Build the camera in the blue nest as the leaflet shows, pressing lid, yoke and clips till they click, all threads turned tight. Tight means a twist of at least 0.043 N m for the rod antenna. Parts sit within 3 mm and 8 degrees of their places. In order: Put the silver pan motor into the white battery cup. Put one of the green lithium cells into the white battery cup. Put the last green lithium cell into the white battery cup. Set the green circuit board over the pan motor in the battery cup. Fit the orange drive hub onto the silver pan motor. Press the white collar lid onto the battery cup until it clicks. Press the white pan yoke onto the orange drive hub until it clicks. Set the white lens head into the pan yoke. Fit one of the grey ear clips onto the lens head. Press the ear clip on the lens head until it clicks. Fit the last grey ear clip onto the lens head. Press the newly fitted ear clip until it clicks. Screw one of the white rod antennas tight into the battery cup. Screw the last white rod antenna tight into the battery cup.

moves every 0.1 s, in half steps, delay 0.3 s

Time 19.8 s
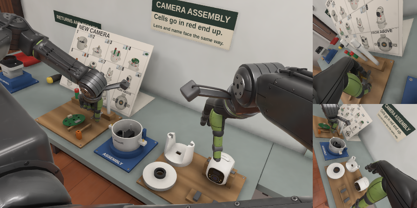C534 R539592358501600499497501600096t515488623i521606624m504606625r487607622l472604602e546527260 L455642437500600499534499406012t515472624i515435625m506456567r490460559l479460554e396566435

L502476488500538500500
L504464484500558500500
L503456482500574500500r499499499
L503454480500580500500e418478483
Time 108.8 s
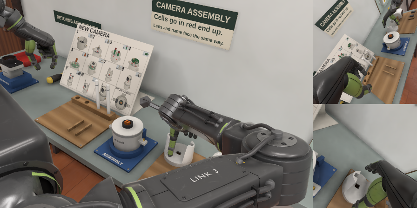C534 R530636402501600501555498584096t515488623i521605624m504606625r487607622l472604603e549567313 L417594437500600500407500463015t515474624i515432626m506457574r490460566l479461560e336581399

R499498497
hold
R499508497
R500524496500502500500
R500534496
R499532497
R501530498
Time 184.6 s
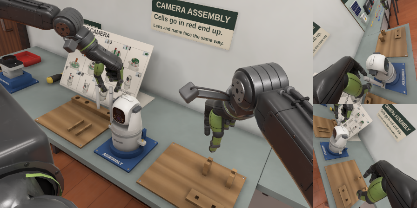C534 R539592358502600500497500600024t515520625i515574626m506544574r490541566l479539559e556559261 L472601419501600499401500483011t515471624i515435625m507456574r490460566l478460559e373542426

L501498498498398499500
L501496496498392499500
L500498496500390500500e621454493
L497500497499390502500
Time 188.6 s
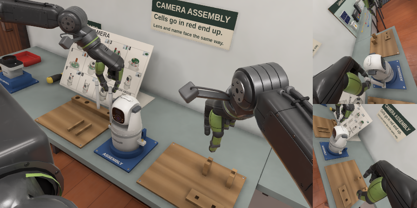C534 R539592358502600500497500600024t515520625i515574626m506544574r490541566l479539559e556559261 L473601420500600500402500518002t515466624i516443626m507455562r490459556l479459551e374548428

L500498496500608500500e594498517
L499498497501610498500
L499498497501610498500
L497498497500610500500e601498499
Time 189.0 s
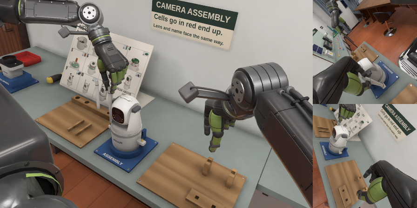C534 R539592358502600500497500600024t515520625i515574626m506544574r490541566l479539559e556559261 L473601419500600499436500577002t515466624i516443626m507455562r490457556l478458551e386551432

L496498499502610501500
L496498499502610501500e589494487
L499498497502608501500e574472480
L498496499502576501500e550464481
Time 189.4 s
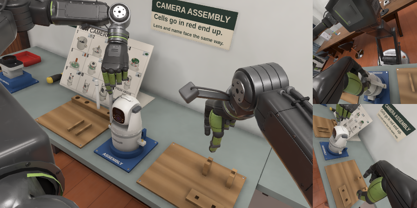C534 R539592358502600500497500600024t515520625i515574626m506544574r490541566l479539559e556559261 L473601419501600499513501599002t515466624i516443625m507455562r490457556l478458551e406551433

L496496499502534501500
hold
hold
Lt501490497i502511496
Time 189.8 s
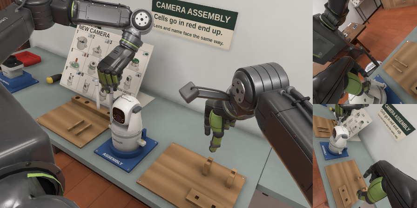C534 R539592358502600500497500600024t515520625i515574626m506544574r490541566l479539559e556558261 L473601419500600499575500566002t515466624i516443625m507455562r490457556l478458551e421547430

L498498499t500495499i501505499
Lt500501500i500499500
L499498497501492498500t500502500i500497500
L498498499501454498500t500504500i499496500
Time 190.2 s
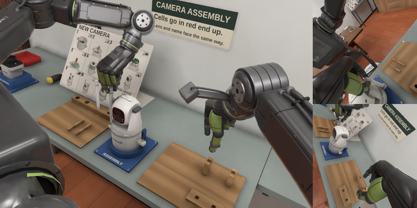C534 R539592358502600500497500600024t515520625i515574626m506544574r490541566l479539559e556558261 L473601419500600500578500563002t515466624i516443625m507455562r490457556l478458551e422546430

L496498499500414500500t500505500i499493500m500500502r500501502l500501501e451502511
L496498500498394499500t500504500m500502507r500502506l501502505
L496498500499390497500t500501500i500497500m500501505r500501505l500502504e418504511
L496500499498390499500m499501507r500501503l501502506
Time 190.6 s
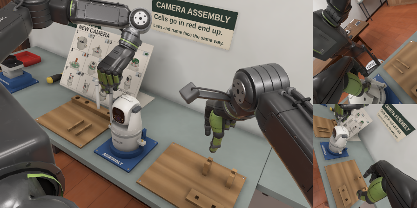C534 R539592357501600500497500600024t515520625i515574626m506544574r490541566l479539559e556558261 L473601419500600500561499579007t515469624i516440626m507455562r490457556l478458551e419547431

L498498499500390500500m499500505r500502504e404500499
L498496499500390500500m499500505l501500504
L499498497501392498500m500500502l500500502e405490485
L499500497501396498500m500500502r500500502
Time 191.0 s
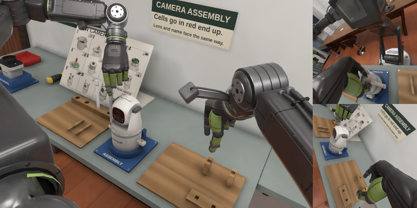C534 R539592358501600500497500600024t515520625i515574626m506544574r490541566l479539559e556559261 L473601419500600500484500599011t515471624i515435626m506456570r490459561l479461556e402547433

L499498497501402498500l500500501
L499498497499412497500r500499501e448486480
L501496498499420497500r500499501
L501496498500424500500
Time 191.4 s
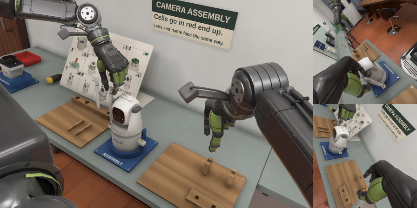C534 R539592358502600500497500600024t515520625i515574626m506544574r490541566l479539559e556559261 L473601419500600501418499558010t515471624i516435626m506457573r490461565l479461559e383546430

L499498497500428500500
L498498499500428500500e500498500
L498498499501428498500e509516510
L499498502501420498500e528514515
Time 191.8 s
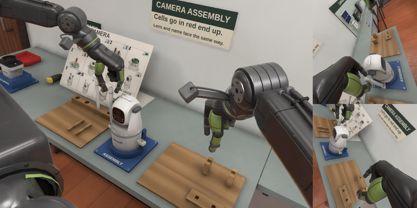C534 R539592358502600500497500600024t515520625i515574626m506544574r490541566l479539559e556559261 L473601419500600500400500502010t515471624i516435626m506457574r490460566l479461560e374542426

L499496502499412497500e548508519
L500496500498404499500
L501498498500396500500
L501498496500390500500
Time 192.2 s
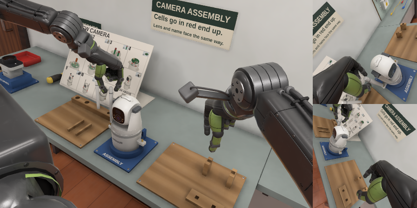C534 R539592358502600500497500600024t515520625i515574626m506544574r490541566l479539559e556559261 L472601419500600500410500456010t515471624i516435626m506457574r490460566l479461560e376543427

L500498496500390500500e620452489
L499498497500390500500e615458480
L496498499499388502500e603472478
L497500497497390501500e591470471
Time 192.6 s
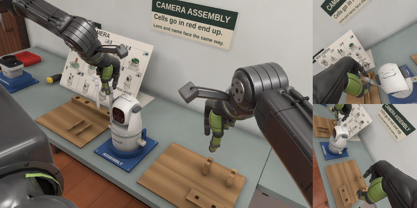C534 R539592358502600500497500600024t515520625i515574626m506544574r490541566l479539559e556559261 L473601419501600499474500403010t515471624i516435626m506457574r490460566l479461560e395537429

L497500497497390501500e580460460
L497496497499408502500e558470467
L498496499500450500500
L497498501500484500500
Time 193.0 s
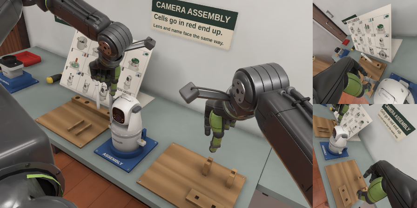C534 R539592358502600500497500600024t515520625i515574626m506544574r490541566l479539559e556559261 L473601419501600500553499415010t515471624i516435626m506457574r490460566l479461560e417530425

hold
hold
hold
L496498500t500497500i500505500
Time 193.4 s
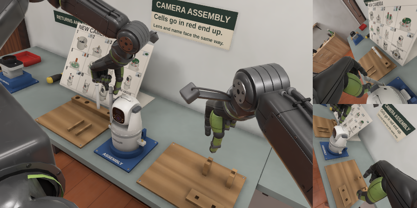C534 R539592357501600500497500600024t515520625i515574626m506544574r490541566l479539559e556559261 L473601419500600500578500438010t515471624i516435626m506457574r490460566l479461560e424526420

L495498502t500496500i500506500
Lt500496500i500507499
Lt500496500i501507499
L496498499t500496500i501506500
Lt500499499i500502499
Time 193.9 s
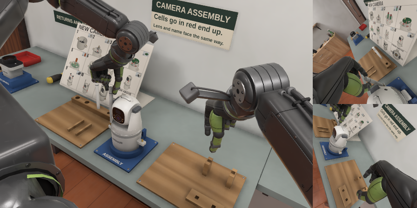C534 R539592358501600500497500600024t515520625i515574626m506544574r490541566l479539559e556559261 L472601419500600500578500438006t515469624i516439626m506457574r490460566l479461560e424526420

Lt500494498i501506497m500500499r500500499l500500499
L498500499500508500500t501489496i502511495m500500497r500500497l501500497
L498500499500546500500t501487496i502512496
L498498499500586500500m500500497r500500497
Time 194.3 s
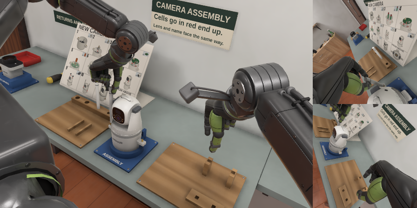C534 R539592358502600500497500600024t515520625i515574626m506544574r490541566l479539559e556559261 L472601419500600500578500438003t515467625i516442626m506457574r490460566l479461560e424526420

L497498501501604498500t501489497m500500497r500500497l501500497e435494513
L497498501501608498500m500500497
L498498499500610500500m500500497r500500497
L498498499500610500500m500500497r499500497l500500498e391530520
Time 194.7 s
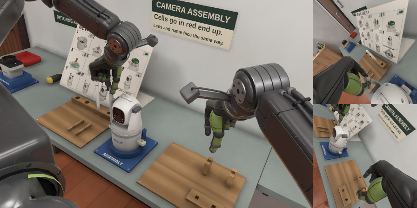C534 R539592358501600500497500600024t515520625i515574626m506544574r490541566l479539559e556559261 L472601420500600500553500415001t515466624i516443625m506456571r491460563l479461557e419526422

L498498499500608500500
L498498499502608501500m500500497r500499497l500500498
L498498499502600501500e402554503
L498498499500592500500
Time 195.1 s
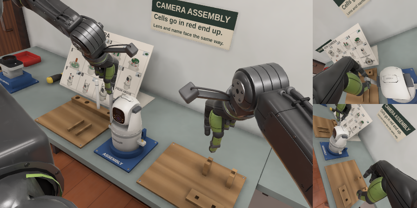C534 R539592358501600500497500600024t515520625i515574626m506544574r490541566l479539559e556559261 L472601420500600499475499403001t516466624i516443625m506456568r491460560l480461554e399529426

L498498499500586500500m500499498r499499499l500499499
L499498497500580500500
L499498497498576499500e481538504
L499498497498576499500m500500499r500498499l500499499
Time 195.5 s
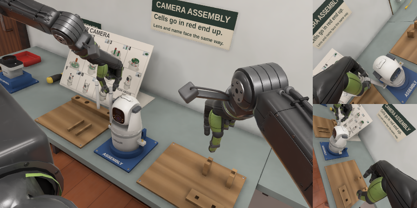C534 R539592358502600500497500600024t515520625i515574626m506544574r490541566l479539559e556559261 L472601420499600500415499447001t516466624i516443625m506456565r491459557l479461552e378540427

L498500499500578500500
L499498497500580500500
L497498497500586500500
L497498497500592500500
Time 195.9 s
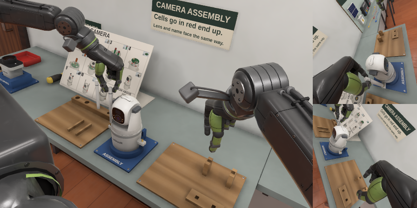C534 R539592358502600500497500600024t515520625i515574626m506544574r490541566l479539559e556559261 L473601419500600499400500502002t516466624i516443625m506455563r490458556l479460551e373548427

L499498497500600500500
L500498496500606500500e590500518
L500498496501608498500
L499498497501610498500
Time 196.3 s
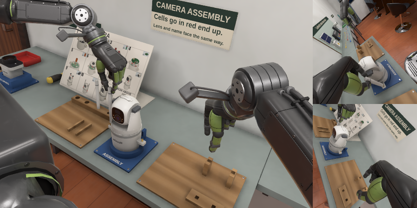C534 R539592358502600500497500600024t515520625i515574626m506544574r490541566l479539559e556559261 L472601420500600499420500560002t516466624i516443625m506455563r490457556l478459551e381551431

L499498497500610500500e605496500
L497498497502610501500
L496498499502610501500e586494488
L496498499502610501500e580478482
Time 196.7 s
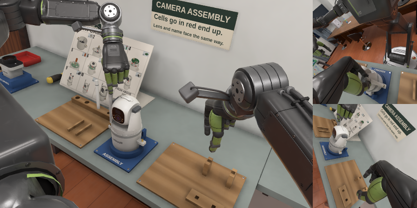C534 R539592358502600500497500600024t515520625i515574626m506544574r490541566l479539559e556559261 L473601419501600499488501599002t516466624i516443625m506455563r490457556l478459551e400552434

L498498499502584501500e557464479
L498498499500542500500
hold
Lt499489496i502512495l500499500
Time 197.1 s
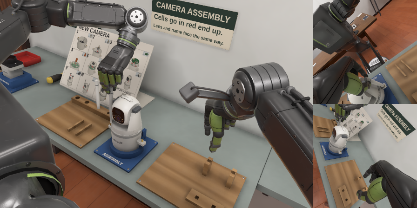C534 R539592358502600500497500600024t515520625i515574626m506544574r490541566l479539559e556559261 L473601419500600499565500576002t516466624i516443625m506455563r490457556l478459551e418549431

hold
hold
Lt500494498i501506498
Lt501500500i500500501l500501500
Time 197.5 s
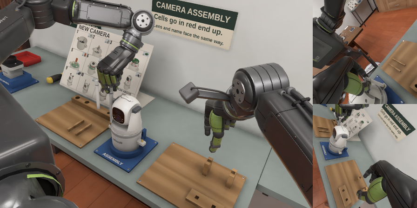C534 R539592358502600500497500600024t515520625i515574626m506544574r490541566l479539559e556559261 L473601419500600499578500563002t516466624i516443625m506455563r490457556l478459551e421546430

Lt501502500i500498500
L498498499501492498500t500504500i499496500
L498498499500456500500t500504500i499496499
L496498499500414500500e453504512
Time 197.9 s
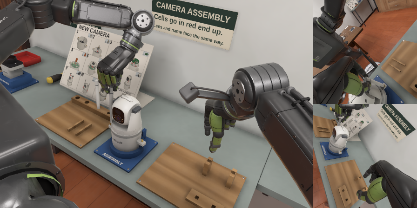C534 R539592358502600500497500600024t515520625i515574626m506544574r490541566l479539559e556559261 L473601419500600499577500563004t516467624i516442626m506455563r490457556l478458551e421546430

L496498500500394500500t500501500i500496500m500501504r500502504l500500502
L496498499500392500500r500501504l501501503e419498509
L496498499498392499500t499500500m500501508r500502507l501502506
L498498499499392497500m500500505l501500504e406498500
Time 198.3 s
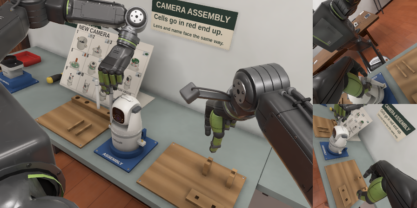C534 R539592358501600500497500600024t515520625i515574626m506544574r490541566l479539559e556559261 L473601419500600500544500590009t516471624i515438625m506455563r490457556l478459551e416547431

L498498499501390498500m500500504r500500504l500500503
L499498497500392500500m500500502r500500502l500500502
L499498497498396499500m500500502r500500502l500500502e417494483
L498498499501398498500m500500502
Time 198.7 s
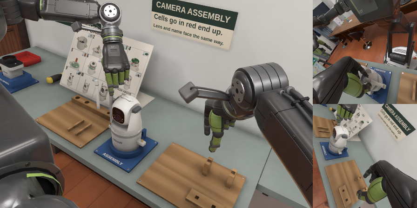C534 R539592358502600500497500600024t515520625i515574626m506544574r490541566l479539559e556559261 L473601419500600500465500594010t515471624i516435625m507456570r490459563l478460556e397547432

L499498497501408498500m500500502r500500502l501500501
L499498497499420497500m500500502e465478480
L501498498498426499500
L499496497500428500500r500501500l500501501e493482491
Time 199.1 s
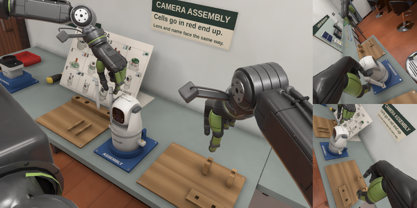C534 R539592358502600500497500600024t515520625i515574626m506544574r490541566l479539559e556558261 L473601420500600500410500543010t515471624i516435625m507457573r490459565l478460558e379545429

L499496497500428500500e499502502
L499498502500428500500e512512509
L499498502500422500500e528514515
L500496500501414498500e547502516
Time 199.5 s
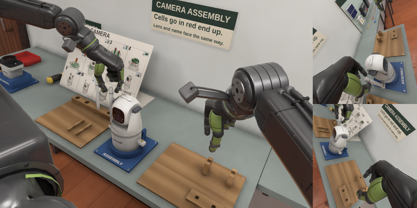C534 R539592358502600500497500600024t515520625i515574626m506544574r490541566l479539559e556559261 L473601419500600500400500490010t515471624i516435625m507457574r490460566l479461559e374541426

L501496498501406498500
L501498498498400499500
L501498498498394499500e612448498
L499498497500390500500
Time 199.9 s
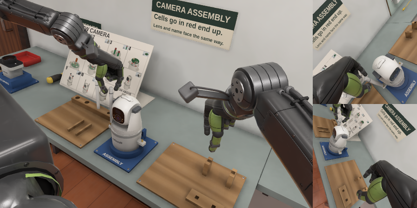C534 R539592358502600500497500600024t515520625i515574626m506544574r490541566l479539559e556559261 L472601419500600500423500436010t515471624i516435625m507457574r490460566l478461560e379543428

L499498497500390500500
L497500497499390502500e605480483
L497500497499390504500e593468472
L497498497497392501500e579462462
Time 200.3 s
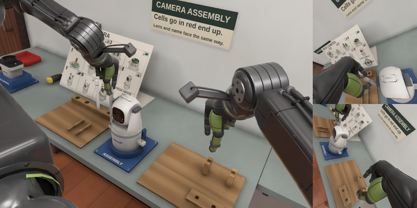C534 R539592358502600500497500600024t515520625i515574626m506544574r490541566l479539559e556559261 L473601419501600500492500400010t515471624i516435625m507457574r490460566l478461560e401534428

L497496497500408500500e558470467
L496496499500450500500
hold
L496500500500498500500
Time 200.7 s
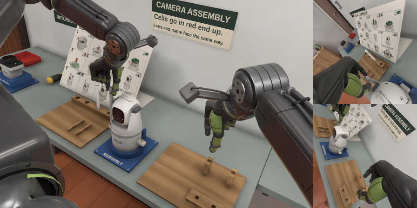C534 R539592358501600500497500600024t515520625i515574626m506544574r490541566l479539559e556559261 L473601419501600500566499425010t515471624i516435625m507457574r490460566l478461560e420528423

L497500501500500500500
hold
L497498501t500496500i500504500
L495498502
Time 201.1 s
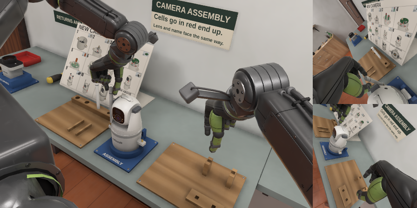C534 R539592358502600500497500600024t515520625i515574626m506544574r490541566l479539559e556559261 L473601419500600500576500435010t515471624i516435625m507457574r490460566l478461560e424526421

L494498504i500504500
Lt500497500i500505500
Lt500497500
L498500499499500502500t500502500i501505500
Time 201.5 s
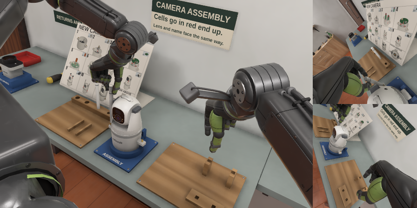C534 R539592358501600500497500600024t515520625i515574626m506544574r490541566l479539559e556559261 L472601419500600500576500435006t515468624i516438625m507457574r490460566l478461560e424526421

Lt500499500i500502500
Lt501491497i502510496m500500499r500499499l500499499
L498498499501516498500t502482495i503517493m500500497r500500497l501500497
L498498499501556498500t502479493i504520491l501499497
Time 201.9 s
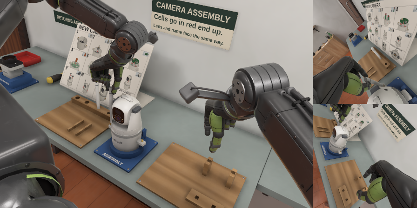C534 R539592358502600500497500600024t515520625i515574626m506544574r490541566l479539559e556559261 L472601420500600500576500435004t515468624i516442626m507457574r490460566l478461560e424526421

L498498499498590499500t502480493m500500497r500500497e449492510
L498498499500604500500i502520491m500500497r500500497l501499498
L497498501501604498500t505481493i497520491m500500497r500500497l500500498
L497498501501604498500t508482493m500500497r500500497l500500498e403518518
